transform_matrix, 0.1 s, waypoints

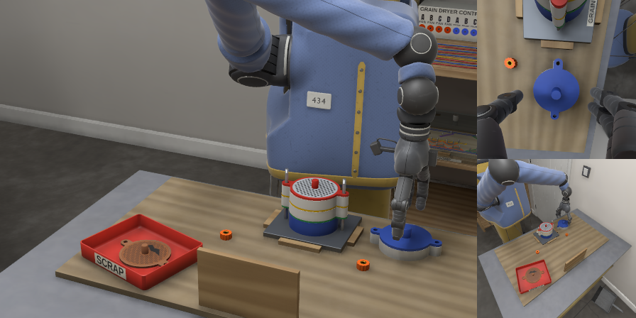R 604 177 93, 1 -1 -100, -97 24 -1, 122, tips 0 -73 176, 15 71 178, -15 71 178. Base. Camera 2094 105 874, -90 -17 -41, -18 98 -1
matrix: -0.237 -0.971 0.006 0.604 -0.971 0.237 -0.007 0.177 0.005 -0.008 -1.000 0.093; gripper: 0.122; thumb: 0.000 -0.073 0.176; index: 0.015 0.071 0.178; middle: -0.015 0.071 0.178
base: 0.000 0.000 0.000

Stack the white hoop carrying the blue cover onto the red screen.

matrix: -0.229 -0.973 0.005 0.604 -0.973 0.229 -0.004 0.178 0.003 -0.006 -1.000 0.089; gripper: 0.124; thumb: 0.000 -0.074 0.176; index: 0.015 0.072 0.178; middle: -0.015 0.072 0.178
